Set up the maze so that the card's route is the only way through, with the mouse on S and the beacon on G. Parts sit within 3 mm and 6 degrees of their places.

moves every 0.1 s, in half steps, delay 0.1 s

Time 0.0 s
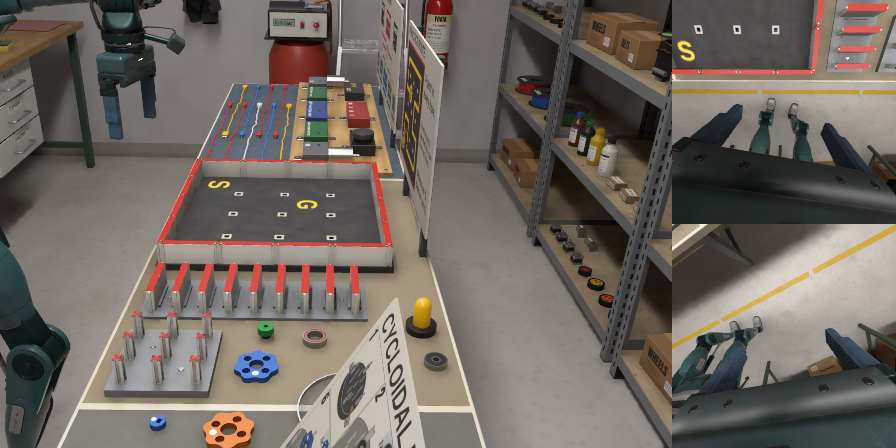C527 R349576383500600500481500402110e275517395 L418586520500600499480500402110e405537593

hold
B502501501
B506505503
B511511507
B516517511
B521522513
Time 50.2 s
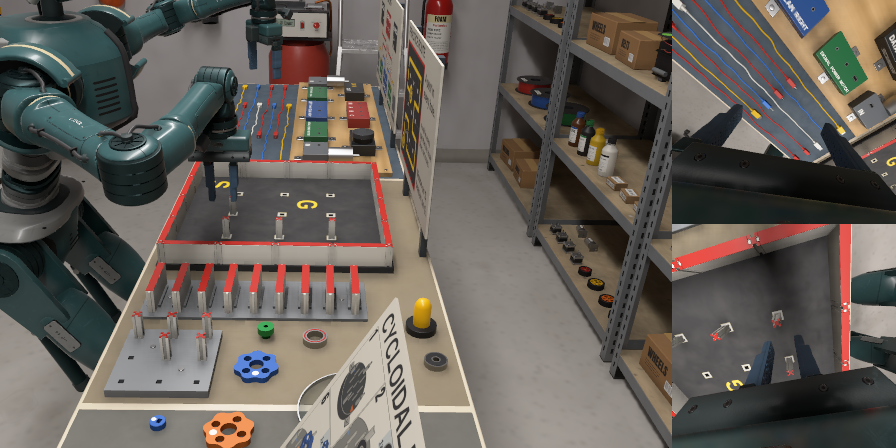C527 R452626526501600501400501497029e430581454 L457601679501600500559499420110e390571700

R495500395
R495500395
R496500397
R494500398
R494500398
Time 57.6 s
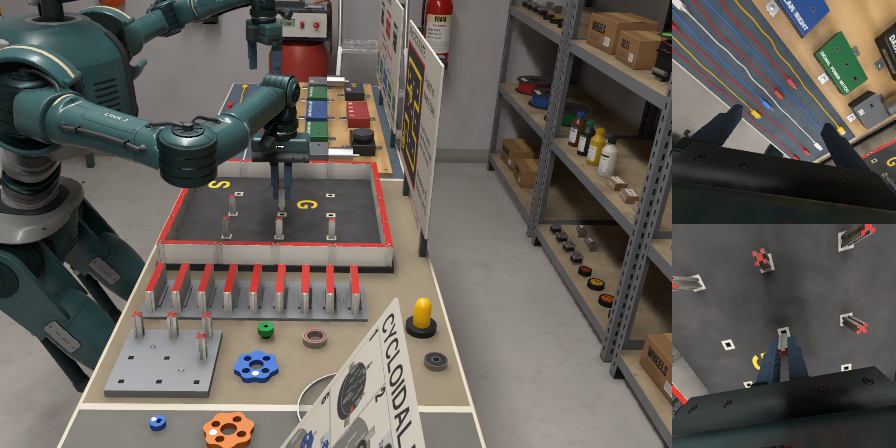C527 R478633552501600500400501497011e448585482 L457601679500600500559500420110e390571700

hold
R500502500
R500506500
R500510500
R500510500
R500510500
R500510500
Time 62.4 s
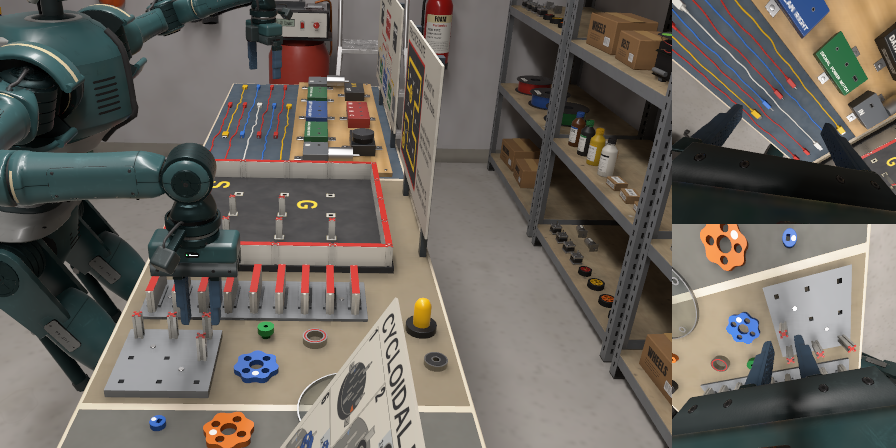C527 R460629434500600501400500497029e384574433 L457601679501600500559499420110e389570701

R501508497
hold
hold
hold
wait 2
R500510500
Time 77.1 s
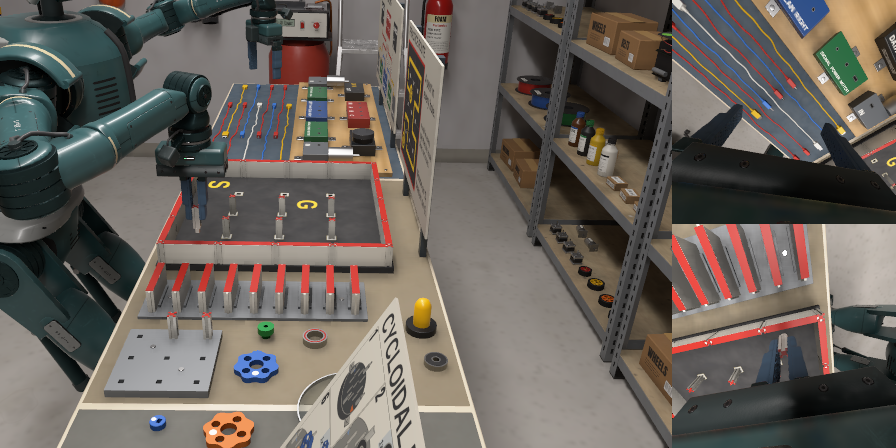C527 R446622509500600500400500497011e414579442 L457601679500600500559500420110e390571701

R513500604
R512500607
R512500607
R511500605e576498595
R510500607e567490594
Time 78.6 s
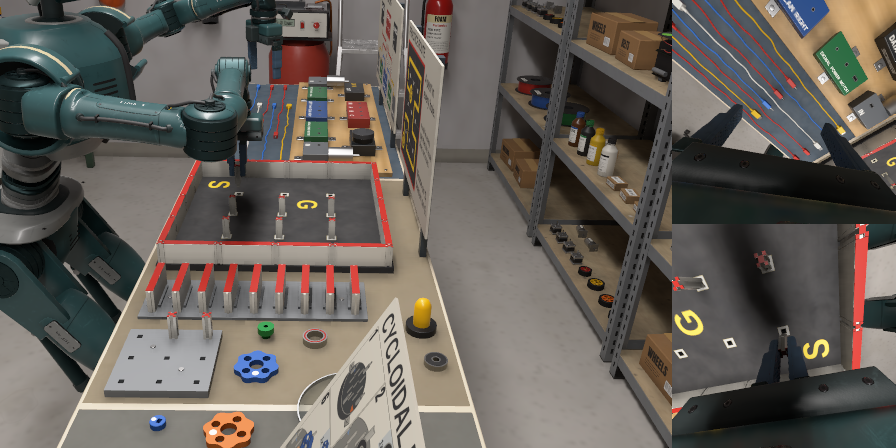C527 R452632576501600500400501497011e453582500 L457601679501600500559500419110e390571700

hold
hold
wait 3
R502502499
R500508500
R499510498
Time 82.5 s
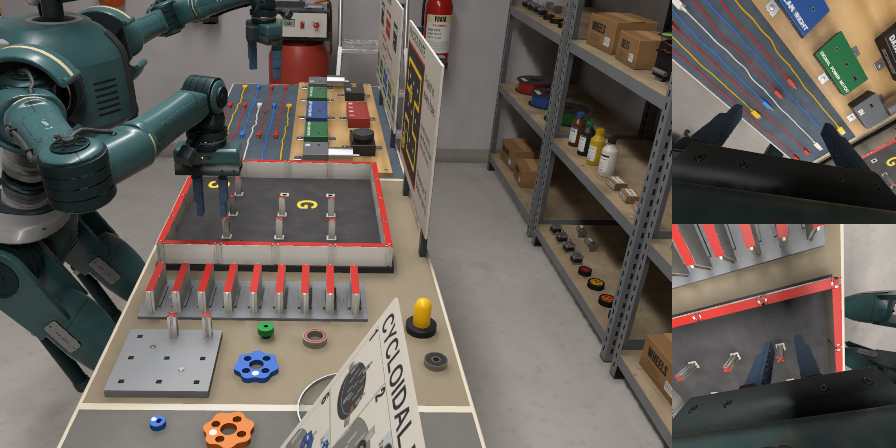C527 R449625509501600500400501497029e412577441 L457601679501600500559499420110e390570701

R495500395
R497500394
R497500394
R495500395500500500500
R495500395
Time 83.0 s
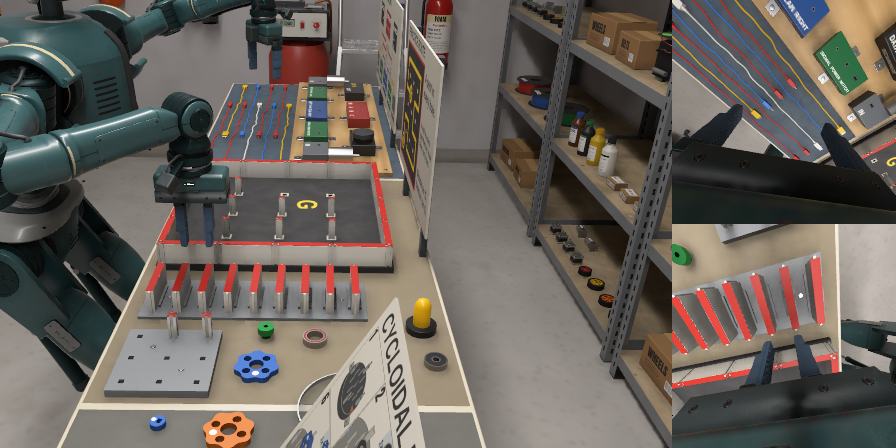C527 R448626480500600500400500497029e387575433 L457601679500600500559499420110e389571701

R497500394
R496500399
R497502405
R496506416
R498512439e480502499
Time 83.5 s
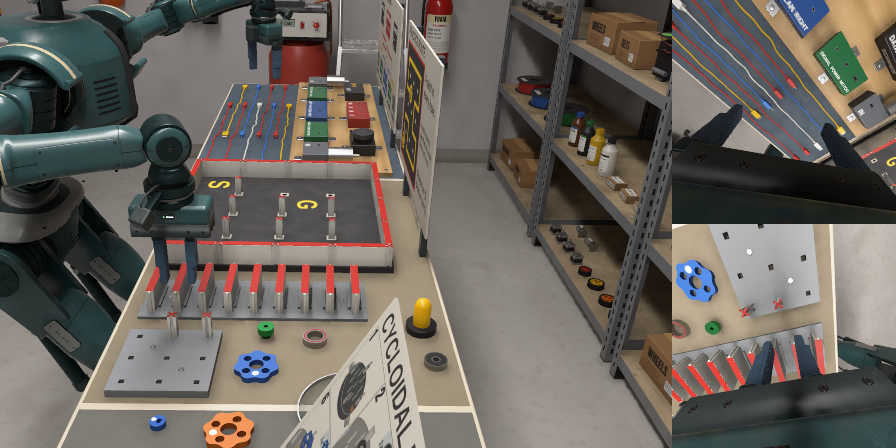C527 R447626453500600501400500497029e373572432 L457601679501600500559499420110e389570701

R499516462e489506498
R500512483
R500510494
hold
hold
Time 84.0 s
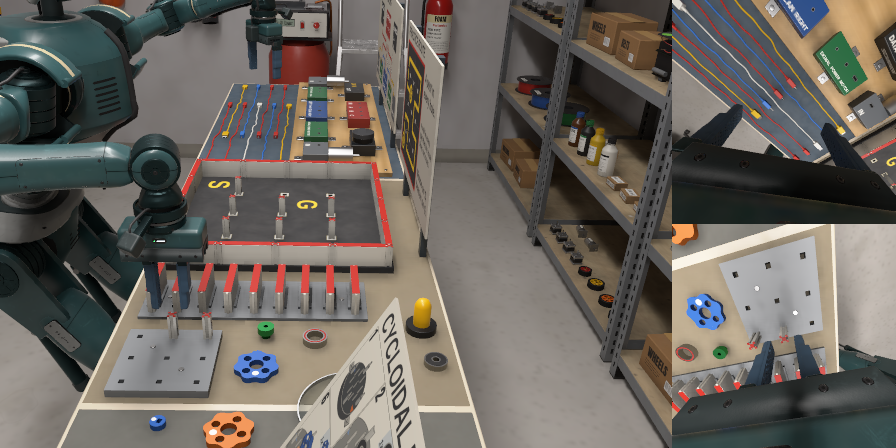C527 R447629446500600500400500497029e372573432 L457601679501600500559499420110e390571700

hold
hold
hold
R500512500
R500522500
R500530500
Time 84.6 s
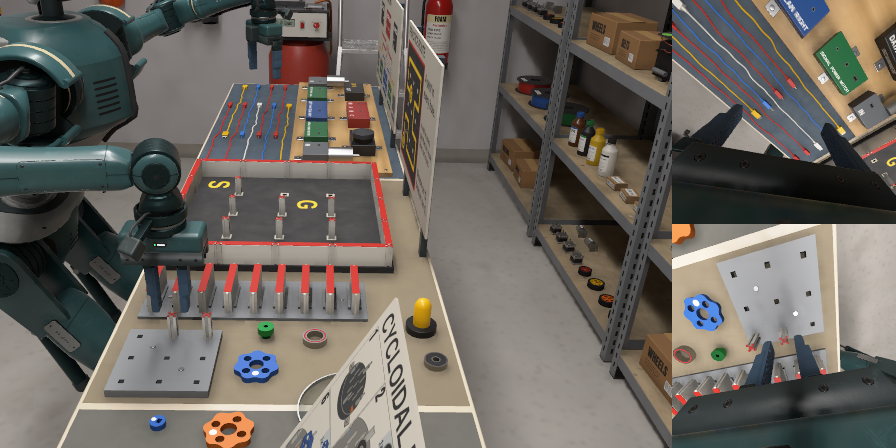C527 R447632446500600500400500497029e372573433 L457601679500600500559500420110e390571700

R500530500
R500526500
R500518500
R500510500
R500504500
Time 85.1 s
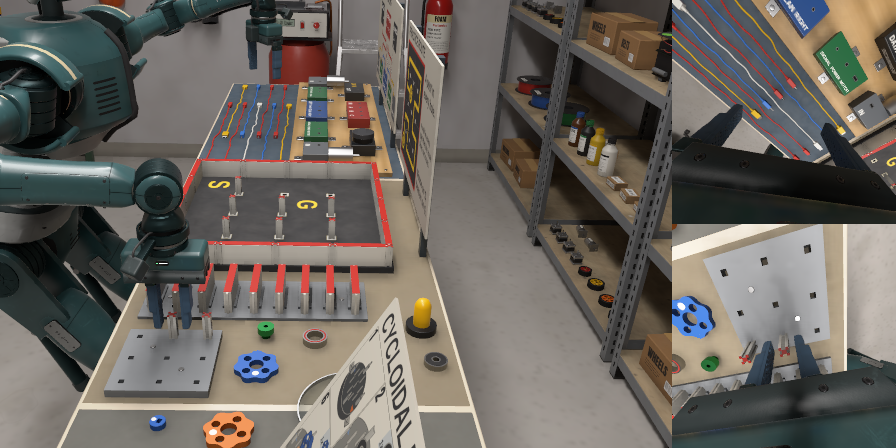C527 R447638446500600500400500497029e373573432 L457601679500600500559500420110e390571700

hold
R500500500500500500471
hold
hold
hold
hold
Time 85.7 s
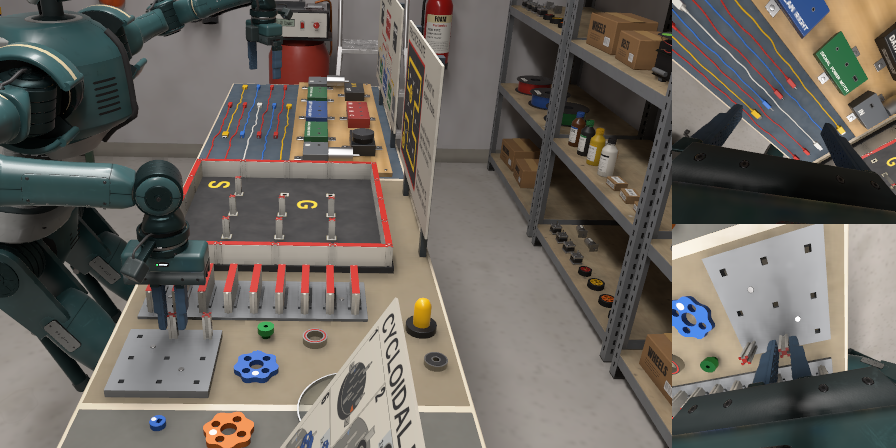C527 R447638446500600500400500497012e373573432 L457601679501600500559500420110e390571700

hold
R500498500
R500486500
R500470500
R501448502
R501434508
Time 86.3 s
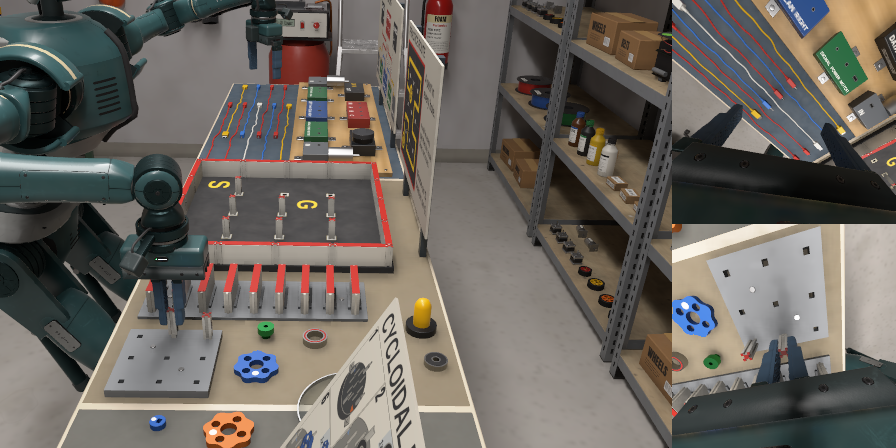C527 R447633446500600500400500497011e372573433 L457601679500600500559500420110e390571700

R507442531
R513458559
R520478582
R524494598
R525500606
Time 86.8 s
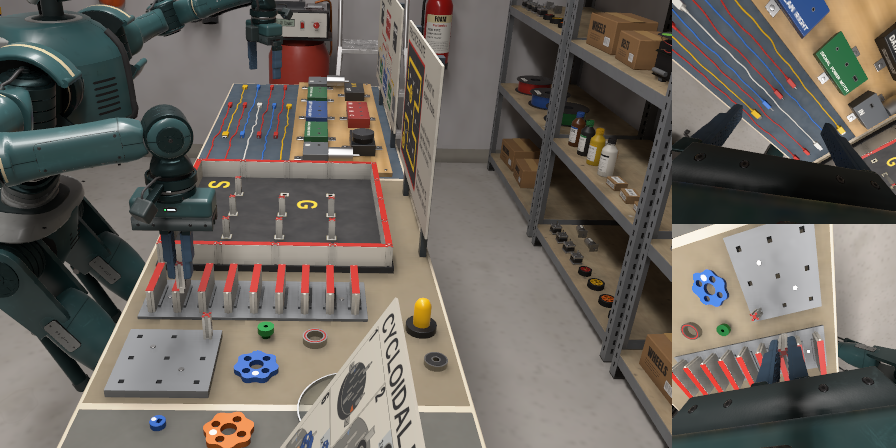C527 R450621460500600500400500497011e382574433 L457601679501600500559500420110e390571700

R525500608
R525500606
R525500606e589506522
R525500606e590502530
R524500604e591504539
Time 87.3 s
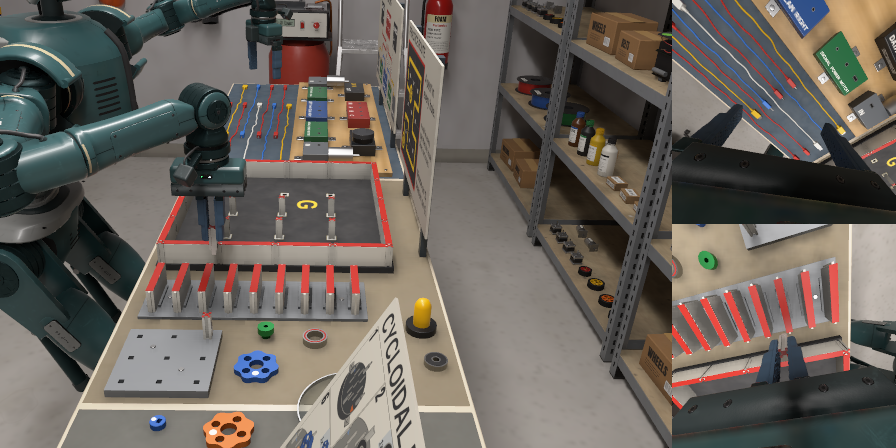C527 R457621490500600500400500497011e406576438 L457601679500600500559500420110e390571701

R525502606e596508552
R525500606e591502556
R525500606e589502567
R525500606e582506570
R525500606e575504576
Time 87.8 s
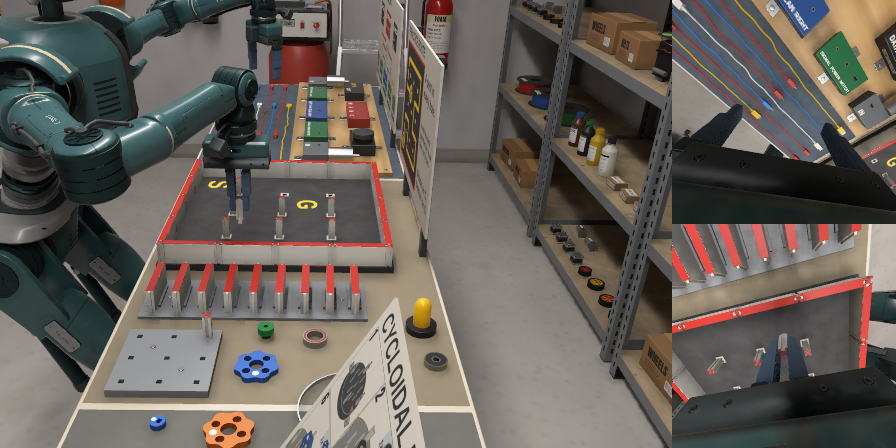C527 R464621519500600500400500497011e431577455 L457601679501600500559500420110e390570700

R524500604e569498583
R524500604
R524500604
R525500606
R525500606
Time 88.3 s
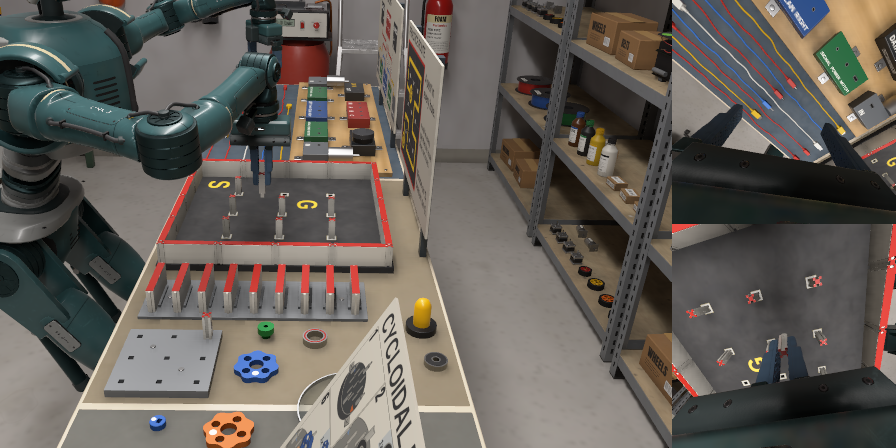C527 R470621548500600500400500497011e448577480 L457601679500600500559500420110e390571700

R526502604
R525508602
R521526584
R513540559
R509544529
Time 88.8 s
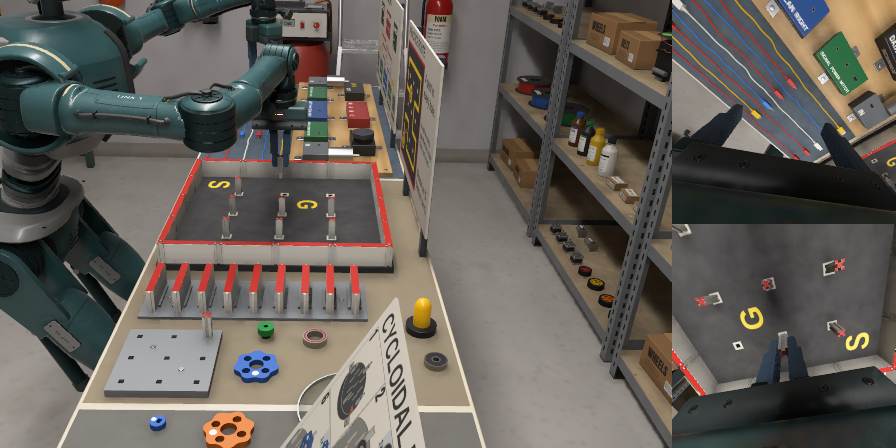C527 R476625574500600500400500497011e454578504 L457601679501600500559500420110e390571701

R503538507
R502526499
R502514499
hold
hold
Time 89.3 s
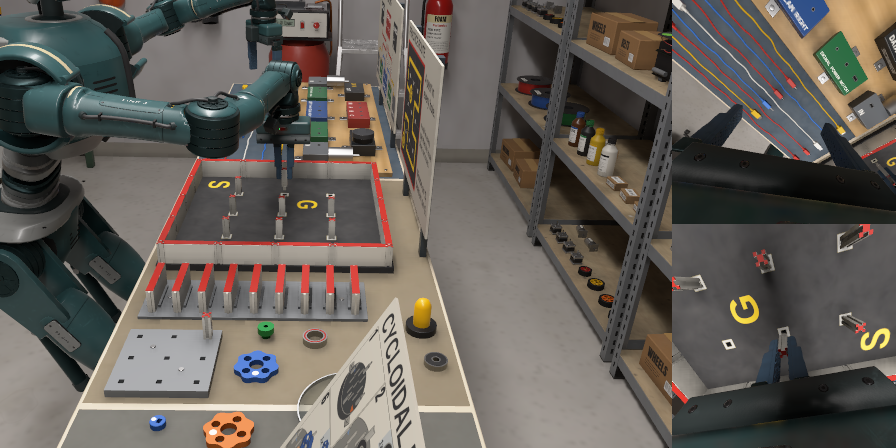C527 R477633577501600500400501497011e454582504 L457601679501600500559500420110e390571700

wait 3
R500502500
R500508500
R500512500
R500510500
R500510500
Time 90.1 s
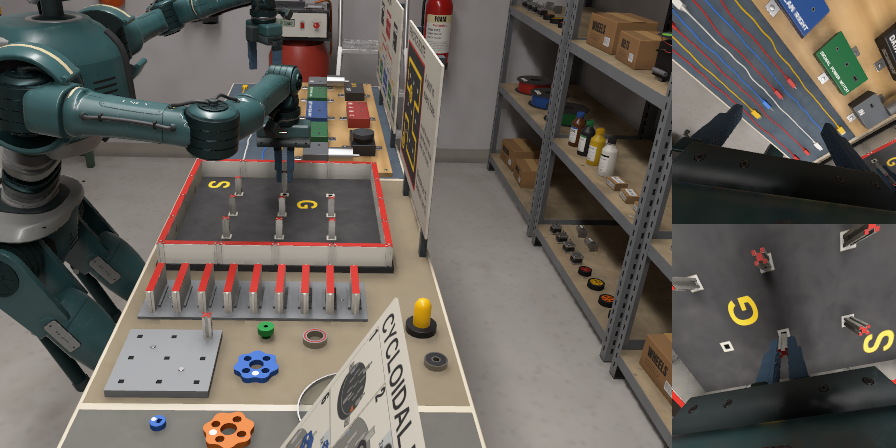C527 R477635577501600500400501497011e454582504 L457601679500600500559500420110e390571701

R500510500
R500510500
R500510500
R500510500
R500508500
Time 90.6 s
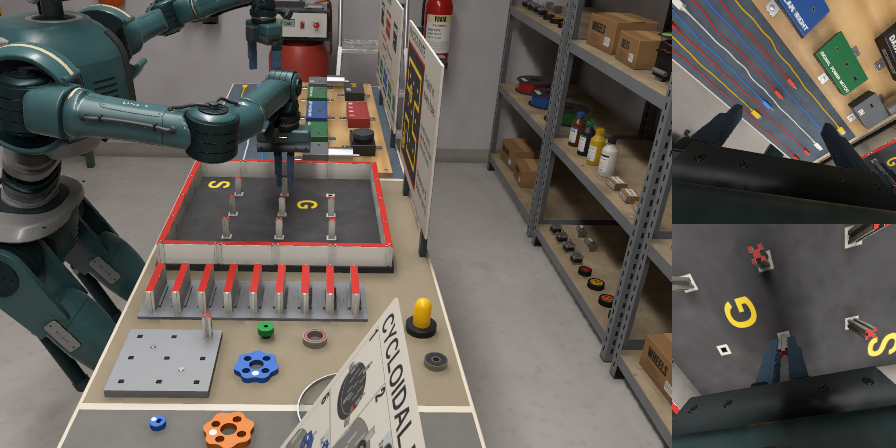C527 R477637577501600500400501497011e454584504 L457601679501600500559500420110e390571701

R500506500
hold
hold
R500504500498500501518
hold
hold
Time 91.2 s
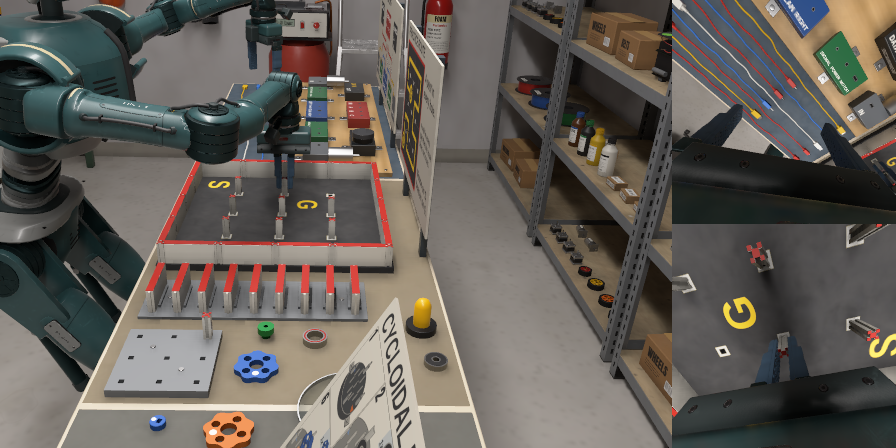C527 R477638577500600500400500497022e454584505 L457601679500600500559500420110e390571701

hold
hold
hold
R500488500
R500466500
R498452494
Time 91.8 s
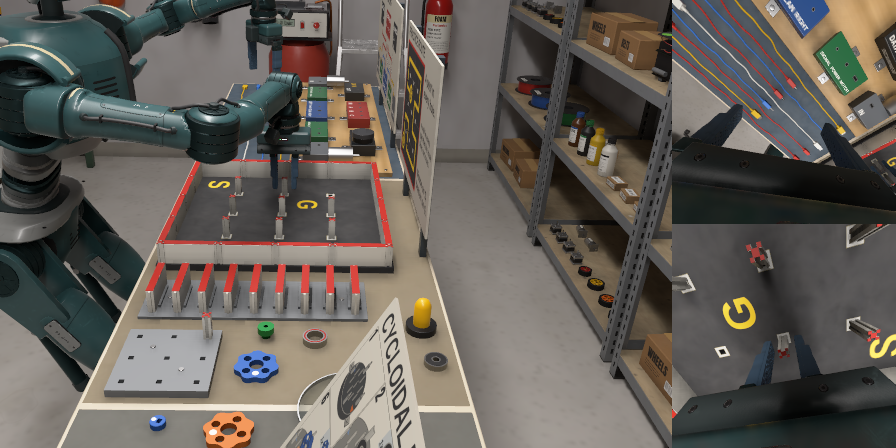C527 R477636577500600500400500497029e454582505 L457601679500600500559500420110e390571700

R497446486
R494458462
R491474429
R488490404
R487498396
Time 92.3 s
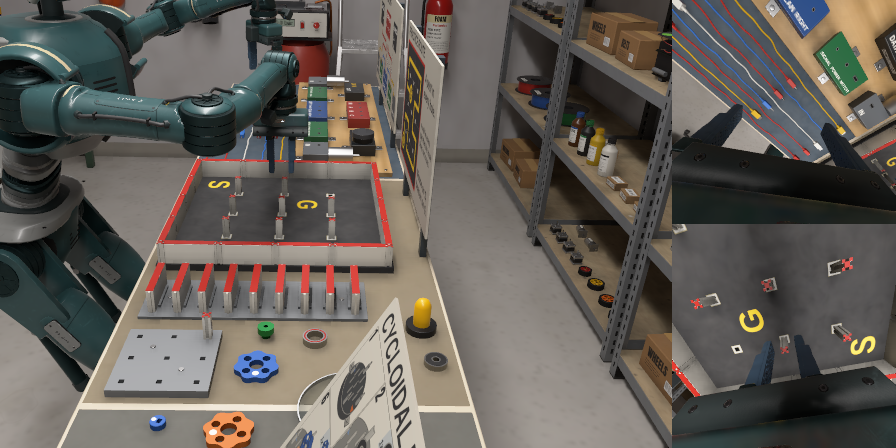C527 R475626565501600500400501497029e452578491 L457601679501600500559499420110e390571701

R484500395
R484500395
R486500394
R486500394
R485500397
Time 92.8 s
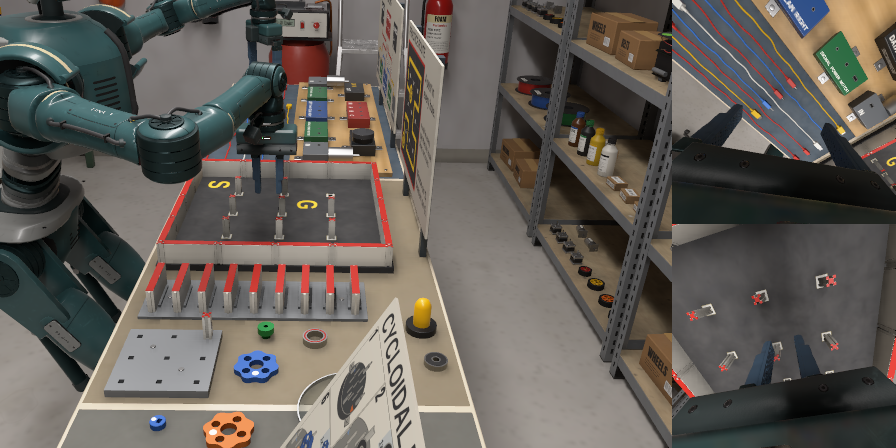C527 R472625536501600500400501497029e440579465 L457601679501600500559499420110e390571701

R485500397
R486500394
R486500394
R486500394500500500500
R486500394
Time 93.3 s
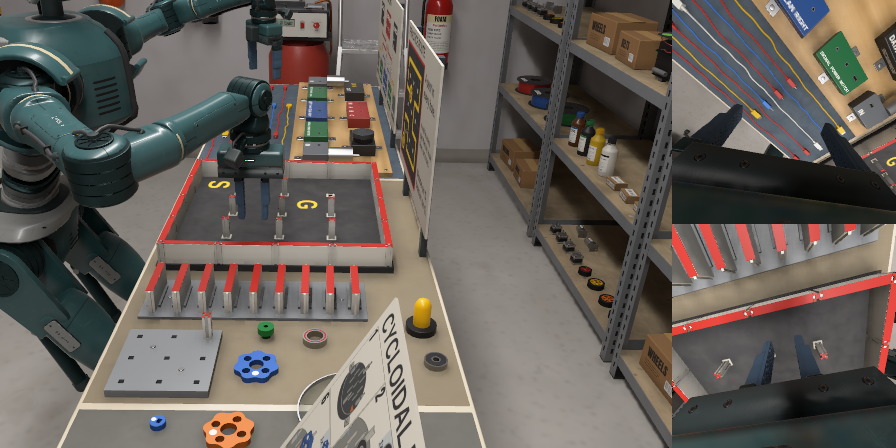C527 R468625507501600500400501497029e420578445 L457601679500600500559499420110e390571701

R486500394
R486500394
R485500397
R485500397
R487500396
